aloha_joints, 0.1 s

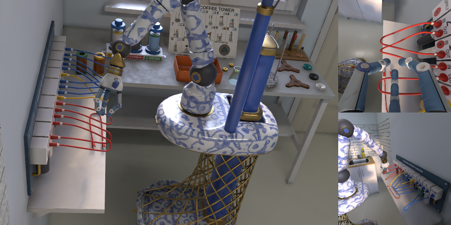R joints 45 20 57 126 30 27 10, 458 166 220, 21 53 -82, 90 -44 -5, 23, tips 0 -19 147, 16 9 147, -17 10 147. Torso joints 562. Base. Camera 508 1518 1253, -17 -79 -59, -98 11 14
[0.783, 0.349, 0.997, 2.207, 0.519, 0.479, 0.174, 0.16, 0.000, -0.019, 0.147, 0.016, 0.009, 0.147, -0.017, 0.010, 0.147, 0.562, 0.000, 0.000, 0.000]

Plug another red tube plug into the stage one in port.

[0.916, 0.246, 1.001, 2.233, 0.435, 0.694, 0.036, 0.16, 0.000, -0.020, 0.147, 0.016, 0.009, 0.146, -0.017, 0.010, 0.147, 0.562, 0.000, 0.000, 0.000]
